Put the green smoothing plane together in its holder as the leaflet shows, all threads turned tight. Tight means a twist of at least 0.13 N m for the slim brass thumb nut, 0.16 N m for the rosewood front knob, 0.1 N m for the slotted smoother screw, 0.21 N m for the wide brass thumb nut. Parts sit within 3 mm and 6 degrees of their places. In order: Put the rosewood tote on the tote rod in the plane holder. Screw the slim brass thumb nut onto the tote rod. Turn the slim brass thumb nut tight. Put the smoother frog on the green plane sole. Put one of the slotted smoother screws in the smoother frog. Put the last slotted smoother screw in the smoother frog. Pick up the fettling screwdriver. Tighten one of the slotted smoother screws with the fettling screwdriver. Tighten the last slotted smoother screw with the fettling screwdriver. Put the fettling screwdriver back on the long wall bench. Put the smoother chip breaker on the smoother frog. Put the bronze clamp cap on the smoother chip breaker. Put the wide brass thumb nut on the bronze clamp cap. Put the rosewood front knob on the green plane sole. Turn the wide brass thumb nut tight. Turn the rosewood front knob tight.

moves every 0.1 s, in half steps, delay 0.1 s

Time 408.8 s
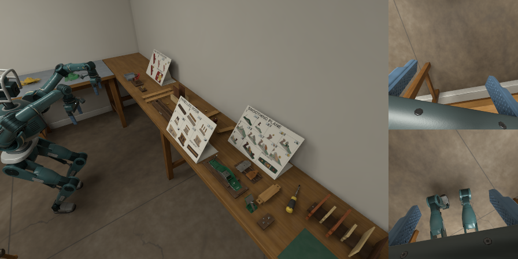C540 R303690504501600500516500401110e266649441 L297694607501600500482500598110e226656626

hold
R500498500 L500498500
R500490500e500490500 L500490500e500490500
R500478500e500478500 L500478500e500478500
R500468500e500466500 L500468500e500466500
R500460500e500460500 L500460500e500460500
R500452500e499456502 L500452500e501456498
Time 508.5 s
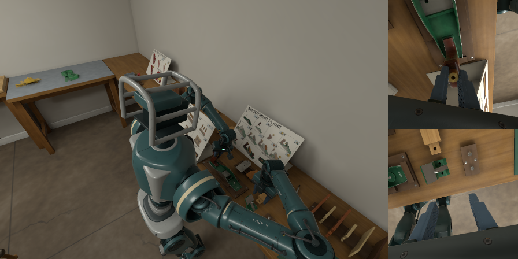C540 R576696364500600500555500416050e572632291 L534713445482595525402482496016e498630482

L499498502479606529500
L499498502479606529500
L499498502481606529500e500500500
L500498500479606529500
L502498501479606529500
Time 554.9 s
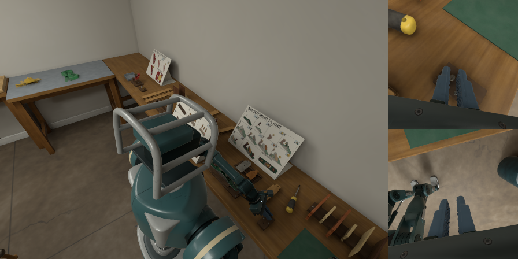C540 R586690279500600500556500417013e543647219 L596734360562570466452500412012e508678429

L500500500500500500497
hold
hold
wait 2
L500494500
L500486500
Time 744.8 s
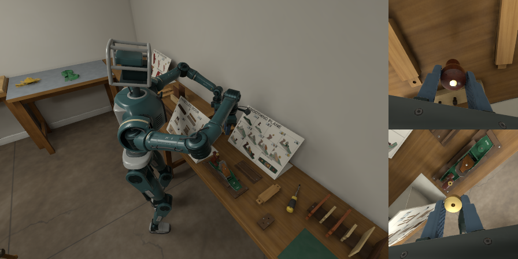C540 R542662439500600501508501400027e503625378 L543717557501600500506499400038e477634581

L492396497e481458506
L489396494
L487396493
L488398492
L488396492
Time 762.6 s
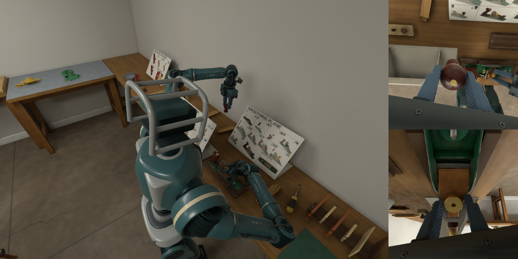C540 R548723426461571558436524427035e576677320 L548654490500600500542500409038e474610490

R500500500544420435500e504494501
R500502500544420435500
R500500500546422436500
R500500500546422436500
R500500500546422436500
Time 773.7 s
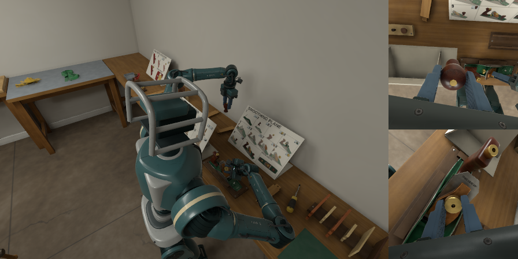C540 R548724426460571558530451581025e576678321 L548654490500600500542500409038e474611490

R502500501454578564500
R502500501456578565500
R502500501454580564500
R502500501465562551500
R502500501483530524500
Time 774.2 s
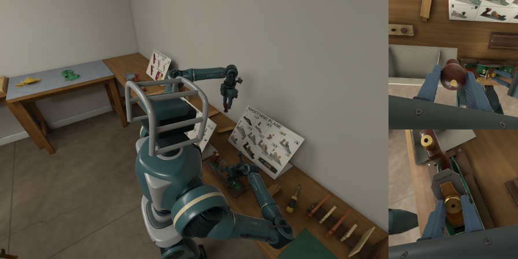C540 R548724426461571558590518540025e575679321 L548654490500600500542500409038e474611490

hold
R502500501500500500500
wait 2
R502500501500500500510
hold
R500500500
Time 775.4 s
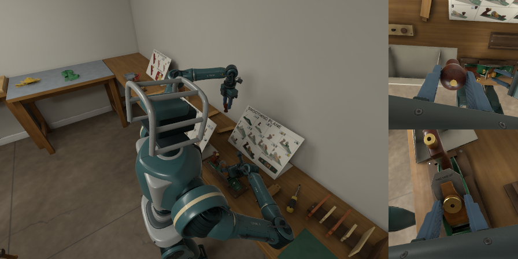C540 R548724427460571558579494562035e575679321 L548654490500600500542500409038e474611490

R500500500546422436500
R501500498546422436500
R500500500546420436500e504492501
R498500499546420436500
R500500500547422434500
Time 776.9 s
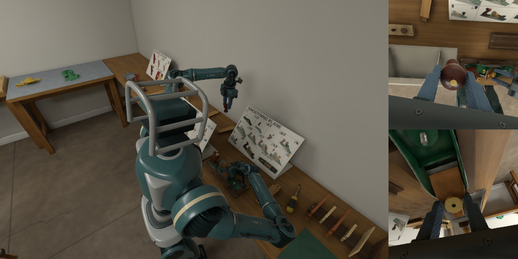C540 R548724426460571558418501443035e576677321 L548654490500600500542500409038e474611490

R500500500546420436500
R500500500546420436500
R500500500546422436500
R500500500546422436500
R500500500544422435500
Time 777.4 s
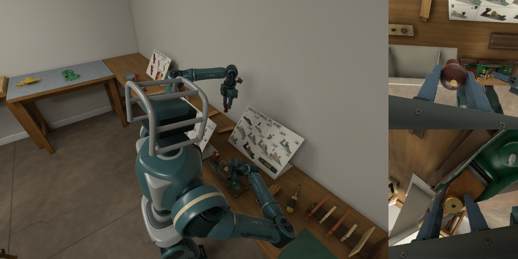C540 R548724426460571558496562422035e576677321 L548654490500600500542500409038e474611490

R500500500544422435500
R500500500546420436500e504492501
R500500500537438450500
R500500500517472476500
hold
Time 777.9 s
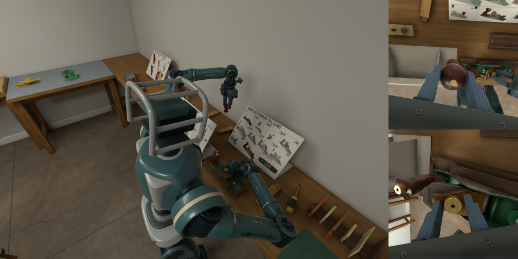C540 R548724426460571558570564469035e577676321 L548654490500600500542500409038e474611490

R500500500500500500500
hold
R500500500500500500500
R500500500500500500492
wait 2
R500500500500500500492
hold
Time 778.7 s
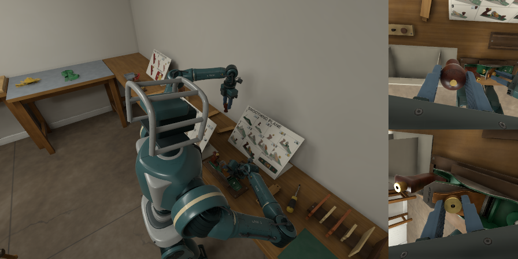C540 R548724426460571558571564470027e577676321 L548654490500600500542500409038e474611490

hold
R500500500488518515500
R500500500471550540492
R500500500458570557500
R500500500454576562500
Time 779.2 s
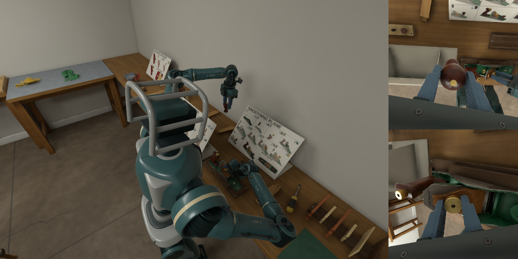C540 R548724426460571558554569452025e577676321 L548654490500600500542500409038e474611490

R500500500454578564500
R500500500454580564500
R500500500454580564500
R500500500454578564500
R500500500456578565500
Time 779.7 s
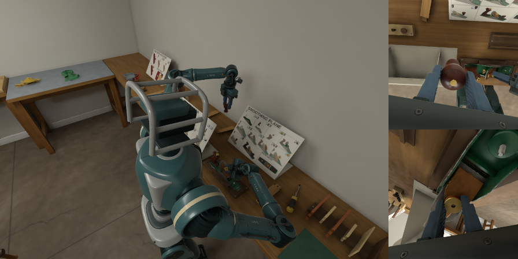C540 R548724426461571558463545419025e577677321 L548654490500600500542500409038e474611490

R500500500456578565500
R500500500454578564500
R502500501453580566500
R502500501453580566500
R502500501456578565500
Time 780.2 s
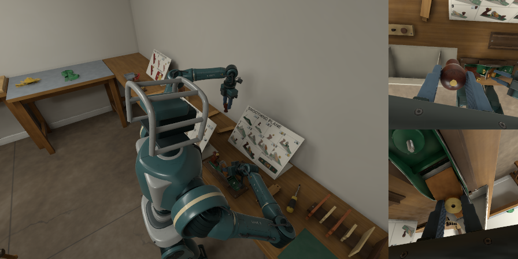C540 R548724426461571558409476468025e576677321 L548654490500600500542500409038e474611490

R502500501456578565500
R502500501454578564500
R502500501454578564500
R502500501455580567500
R502500501456580565500
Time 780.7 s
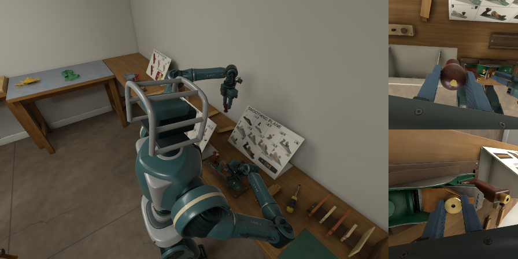C540 R547724426461571558446431549025e576678321 L548654490500600500542500409038e474611490

R502500501454578564500
R502500501454580564500e502496501
R502500501454580564500
R502500501456578565500
R502500501456578565500
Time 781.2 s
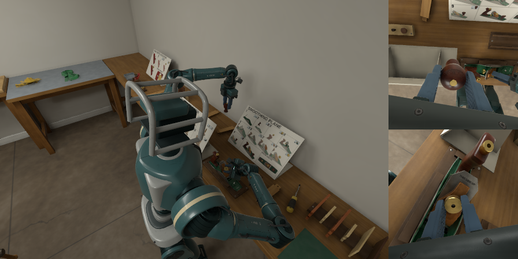C540 R547724426460571558539456581025e576678321 L548654490500600500542500409038e474611490

R502500501454580564500
R502500501454580564500
R502500501465560551500
R502500501483530524500
hold
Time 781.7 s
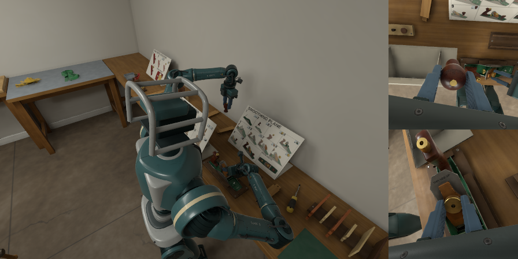C540 R548724427460571558591521536025e575679321 L548654490500600500542500409038e474611490

hold
hold
R502500501500500500510
hold
hold
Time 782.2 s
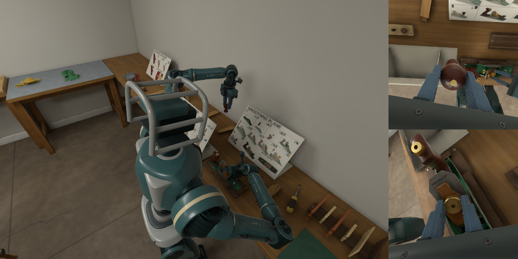C540 R548724427461571558591524532029e575679321 L548654490500600500542500409038e474611490

hold
R498500499510482484500
R498500499529450460500
R498500499542428441500
R501502498544422435500
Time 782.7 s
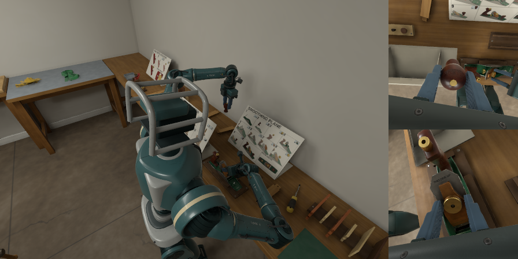C540 R548724427460571558583500556035e575679321 L548654490500600500542500409038e474611490

R500500500544422435500
R502500501546422436500e504492501
R500500500546420436500
R500500500546422436500
R500500500546422436500
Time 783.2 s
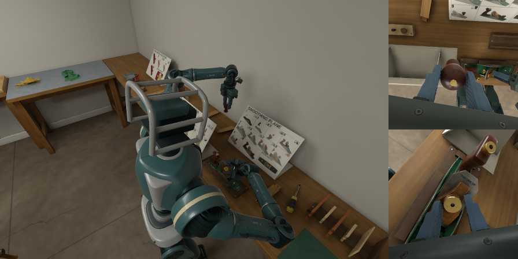C540 R548724427460571558516443581035e576678321 L548654490500600500542500409038e474610490

R500500500546422436500
R500500500544422435500
R500500500544422435500
R500500500546420436500
R500500500546420436500
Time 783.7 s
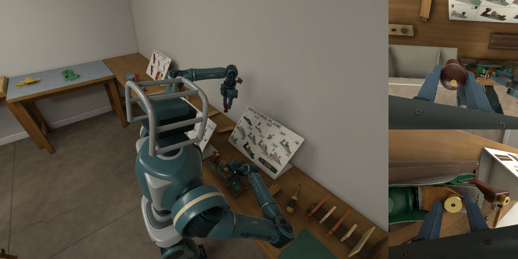C540 R548724427460571558423440522035e576678321 L548654490500600500542500409038e474610490

R500500500546422436500e504492499
R500500500546422436500
R500500500546422436500
R500500500546420436500
R500500500547420434500
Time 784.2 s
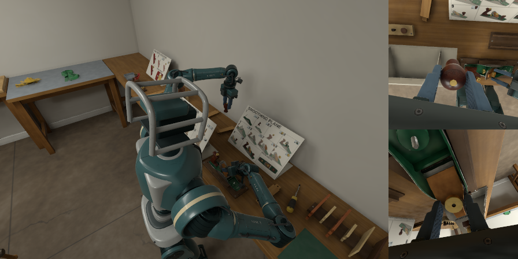C540 R548724427460571558414494449035e576677321 L548655490500600500542500409038e474611490

R500500500546422436500
R500500500544422435500
R500500500544422435500
R500500500546420436500
R500500500546420436500e503494499
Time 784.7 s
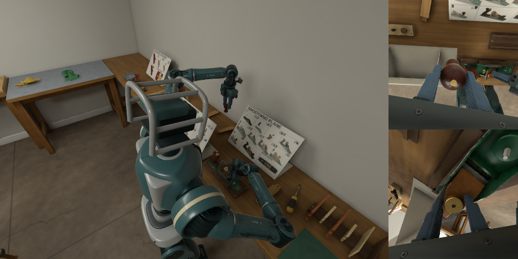C540 R548724427461571558487558420035e576677321 L548654490500600500542500409038e474611490

R501500498546422436500
R500500500546422436500
R500500500535440449500
R500500500517470476500
R500500500
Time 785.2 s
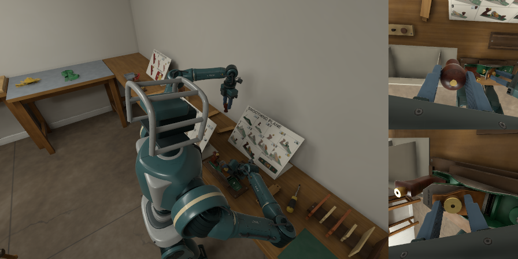C540 R548724427461571558568565467035e577677321 L548654490500600500542500409038e474611490

R500500500500500500500
hold
hold
R500500500500500500492
hold
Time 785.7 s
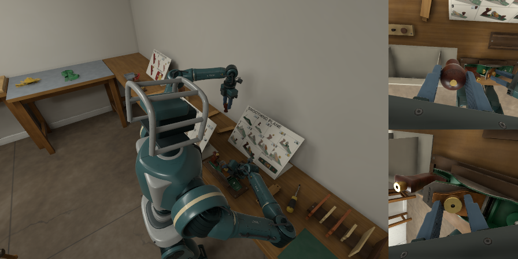C540 R548724426460571558571564471035e576677321 L548654490500600500542500409038e474611490

hold
R500500500500500500492
hold
hold
R500500500488518515500
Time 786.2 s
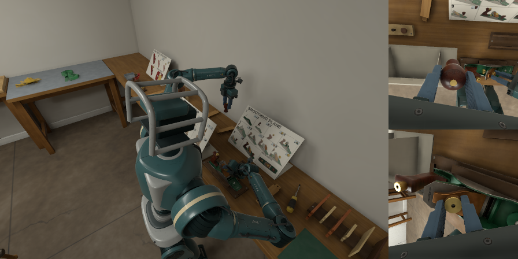C540 R548724427460571558571564471025e576677321 L548654490500600500542500409038e474611490

R500500500471550540492
R500500500458572557500
R500500500454578562500
R500500500454578564500
R500500500454578564500
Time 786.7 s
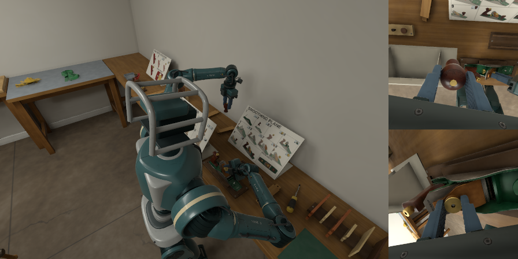C540 R548724427460571558520569430025e576677321 L548654490500600500542500409038e474611490

R500500500454578564500
R500500500454578564500
R500500500454578564500e502494501
R500500500454578564500
R499500502460570558500
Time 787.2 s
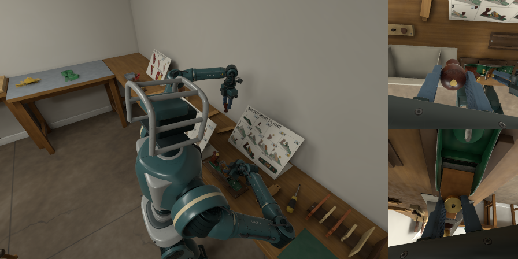C540 R548724426461571558426513434025e576677321 L548654490500600500542500409038e474610490

R499500502469554544500
R501500503475542535500
R501500503478538532500
R501500503478538532500
R501500503478538532500
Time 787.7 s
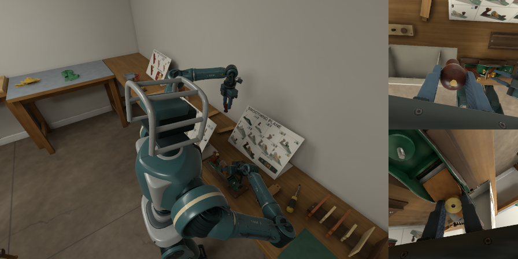C540 R548724426461571558408471473025e576677321 L548654490500600500542500409038e474610490

R501500503478540532500
R501500503478540532500
R502500501478538532500
R502500501478538531500
R502500501483530524500
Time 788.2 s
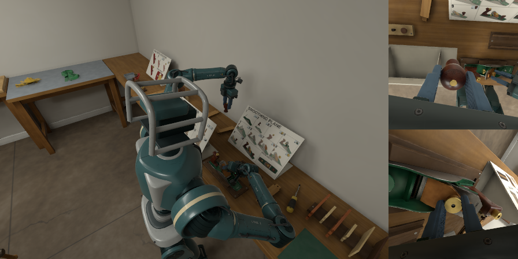C540 R547724426460571558419443515025e576677321 L548654490500600500542500409038e474610490

R501500503492516512500
hold
hold
R502500501495510507500
R502500501490520516500
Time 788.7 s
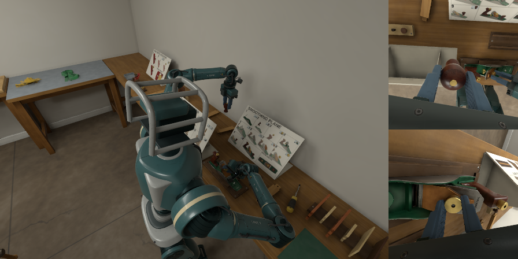C540 R547724426460571558430436531025e576678321 L548654490500600500542500409038e474610490

R502500501486524521500
R502500501487524519500
R502500501492516512500
hold
hold
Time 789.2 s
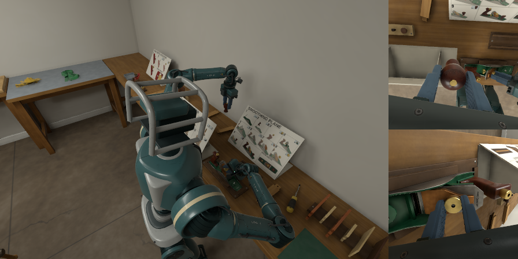C540 R547724426460571558447431549025e576678321 L548654490500600500542500409038e474610490

R502500501495512509500
R502500501488522517500
R502500501486524521500
R502500501487524519500
R502500501492516512500
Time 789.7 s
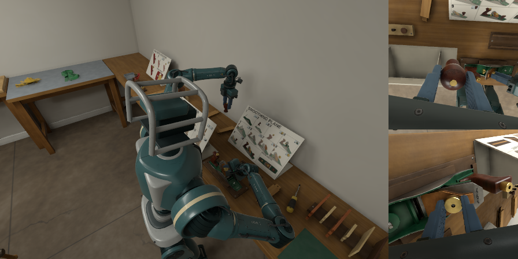C540 R547724426460571558462430560025e576678321 L548654490500600500542500409038e474610490

hold
hold
R502500501492512510500
R502500501487524519500
R502500501486528522500
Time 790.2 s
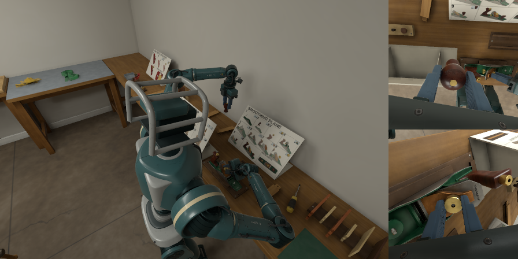C540 R548724427460571558471430566025e576678321 L548654490500600500542500409038e474610490

R502500501486524521500
R502500501491516514500
R500500500
hold
hold
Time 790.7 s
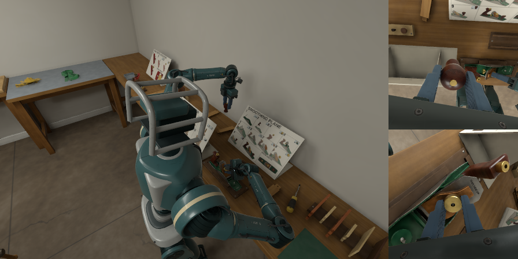C540 R548724427460571558490434574026e576678321 L548654490500600500542500409038e474610490

R500500500497502501510
R500500500497502501509
R500500500499502502500
hold
R502494494
R509482486
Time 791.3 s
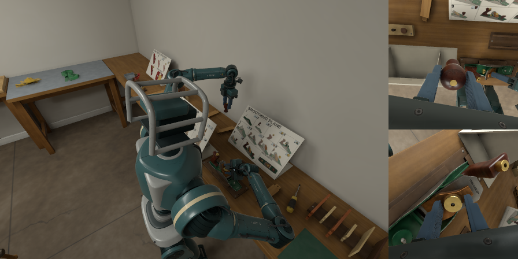C540 R548724427461571558492434575035e576678320 L548654490500600500542500409038e474610490

R516472478
R518468473
R518470474
R514476479
R508484488
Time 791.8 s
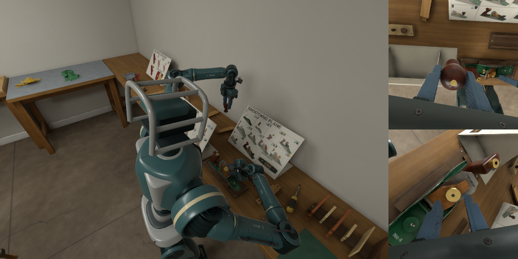C540 R552717421461571558492434575035e577675315 L548654490500600500542500409038e474610490

hold
hold
hold
R509494474493500495500 L504496476500492500500
R521484448486500491500 L507490450500484500500
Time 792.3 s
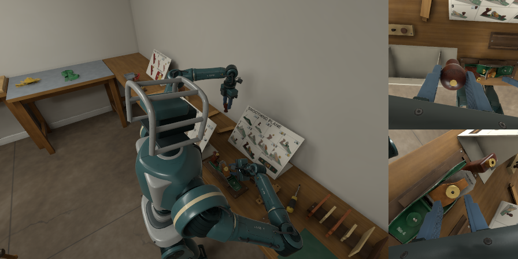C540 R553715419461571558492434575035e578674313 L548654490500600500542500409038e474610490

R531476424481500487500 L511484423500478500500
R537472409478498486500 L512482407500472500500
R541470402476498485500e504442440 L514484403500468500500
R541468402476500485500 L514490401498468499500
R540468402474500482500 L514504401498466499500e530470470
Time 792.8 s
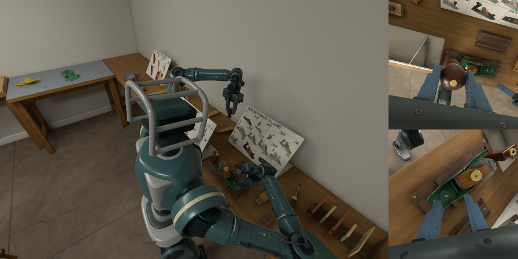C540 R561709399470584544485450585035e579662300 L551651469500600500562500421038e478605486

R540468400474498482500 L514522403500466500500e532474469
R543468398474498484500 L513542411500472500500e535486474
R543466398474498484500 L511560421498478499500
R542466400474498482500 L511572434498482499500
R541466402474500482500 L510582442498484499500
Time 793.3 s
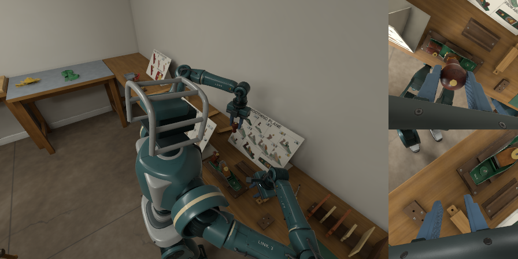C540 R572699371484596523479474594035e576650284 L555659444501600500581500441038e488600478

R541466404476500485500 L508586448500484500500
R539468410478500486500 L507586450501482498500
R529476430481498489500 L506586447499484497500
R519484454486498493500 L506586447498484499500e551518470
R511492476493500495500 L507586450500484500500
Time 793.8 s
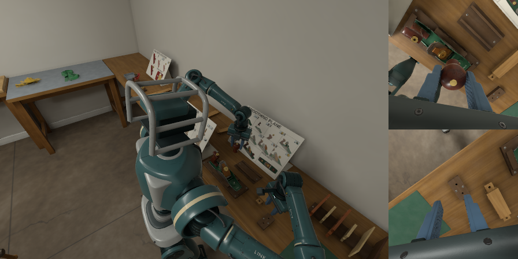C540 R582691347498600503477497597035e569644273 L557682429501600500589499455038e500605473

L507586450500484500500
L508586448498484499500
L507586450499484497500
L507584458501486498500
L506578466500490500500
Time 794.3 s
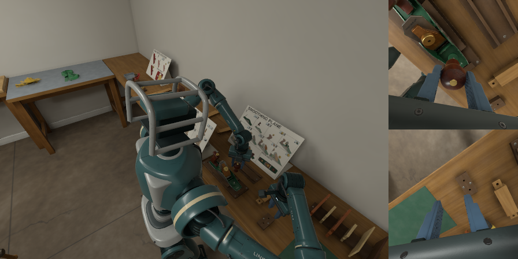C540 R583690344500600500477500597035e568644271 L559707415501600500595499469038e515613462

L502562482500494500500
L502544494
L500522500
hold
hold
